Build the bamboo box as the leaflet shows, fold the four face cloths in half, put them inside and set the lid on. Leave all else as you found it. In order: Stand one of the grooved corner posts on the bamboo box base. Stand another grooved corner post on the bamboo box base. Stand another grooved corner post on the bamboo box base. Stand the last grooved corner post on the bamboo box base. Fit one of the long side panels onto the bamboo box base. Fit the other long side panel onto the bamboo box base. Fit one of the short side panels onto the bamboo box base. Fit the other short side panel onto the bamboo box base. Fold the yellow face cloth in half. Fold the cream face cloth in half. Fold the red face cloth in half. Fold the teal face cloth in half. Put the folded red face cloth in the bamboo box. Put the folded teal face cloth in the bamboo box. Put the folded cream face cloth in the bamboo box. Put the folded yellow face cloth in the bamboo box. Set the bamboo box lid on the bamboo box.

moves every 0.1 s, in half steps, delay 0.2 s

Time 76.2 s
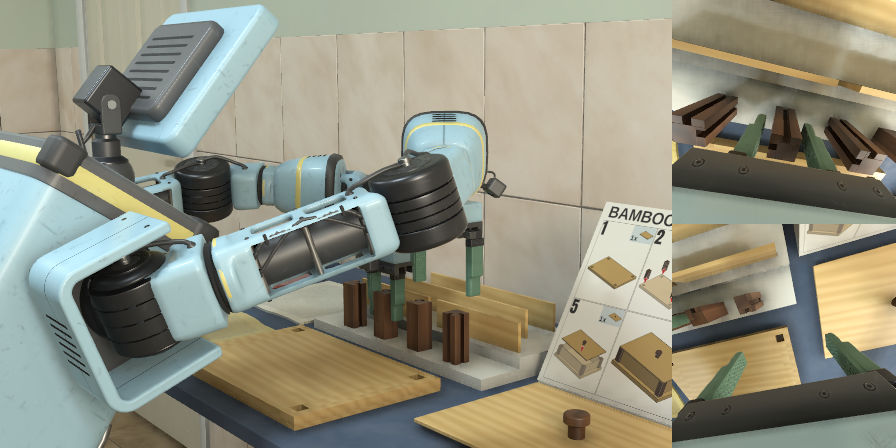C510 R536584607500600501557501418110e520541532 L517612664500600500557500418044e439554670

hold
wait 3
L500492500
L500482500
L498464499
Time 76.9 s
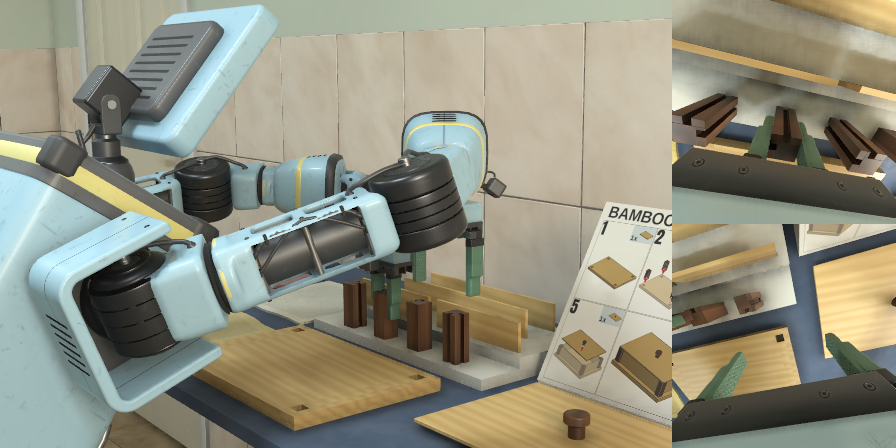C510 R536584607500600501557501418110e520541532 L516612664500600500557500418030e439554670

L495450497500502500500
L478452494500512500500
L459466491500522500500
L445482487500530500500e453472549
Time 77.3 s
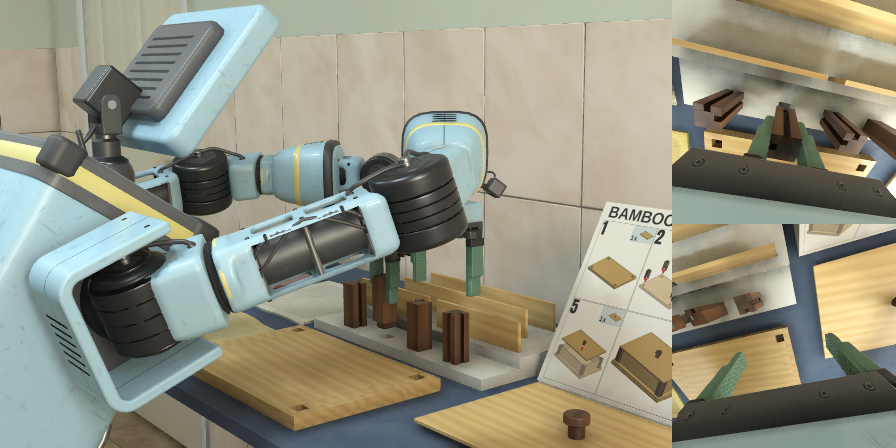C510 R536584607500600501557501418110e520541532 L516603663500600500556500417030e439551670

L437494484499536502500
L433500482499536502500
L433500482499536502500
L433500482499536502500
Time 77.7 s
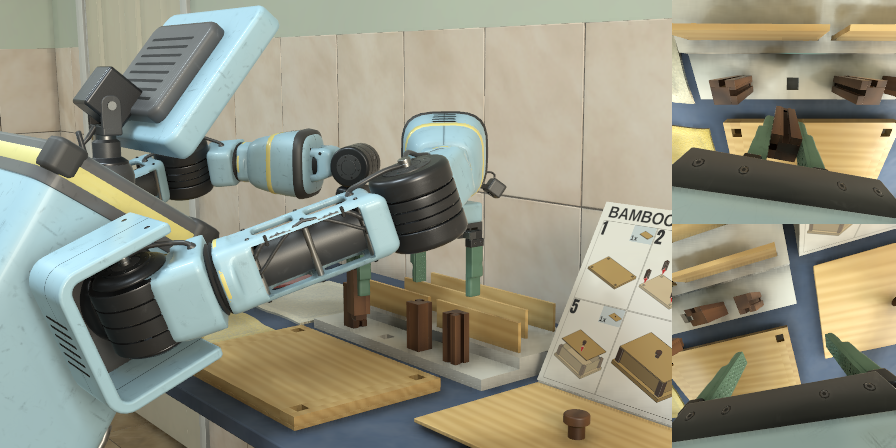C510 R536584607500600501557501418110e520541533 L503600660500600500534500406030e430546680

L435500483500536500500e456490534
L435502483500536500500
L433500482499536502500
L433500482501536503500
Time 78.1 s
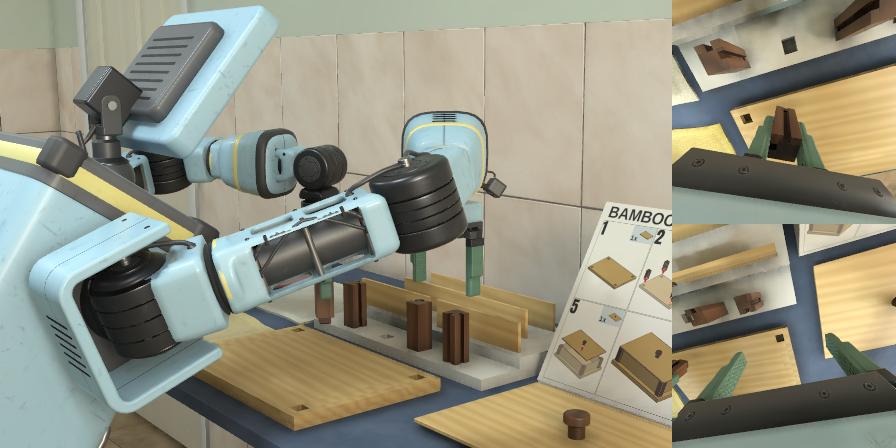C510 R536584607500600501557501418110e520541532 L489600657501600500508500400030e419544689

L435500483502538501500
L435500483500538500500
L435500483499536502500e462496519
L435502483499534502500
